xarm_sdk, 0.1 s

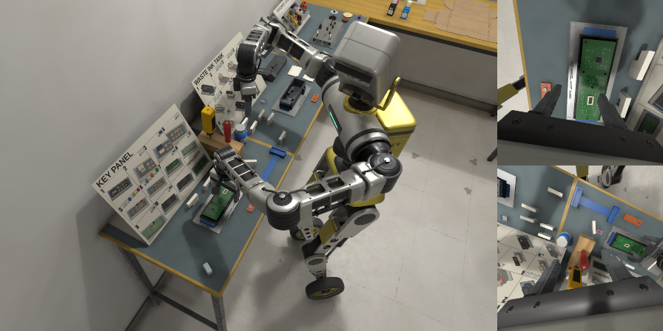R 359 -200 1132, 0 -1 -100, 1 100 -1, 76. L 463 35 923, 0 1 -100, 73 -69 -1, 68. Base. Camera 519 722 1960, -12 -61 -78, -99 16 2
right.set_servo_cartesian([359.3, -200.0, 1131.7, -179.6, 0.3, 179.6])
right.set_gripper_position(589)
left.set_servo_cartesian([462.7, 35.2, 922.7, -179.6, -0.7, 46.5])
left.set_gripper_position(529)
base.move(0.0, 0.0, 0.0)

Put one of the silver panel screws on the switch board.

right.set_servo_cartesian([359.2, -199.7, 1131.8, -179.5, 0.3, 179.6])
left.set_servo_cartesian([419.4, 56.9, 928.1, -179.6, -0.2, 32.6])
left.set_gripper_position(474)
base.move(0.1, 0.0, 0.0)
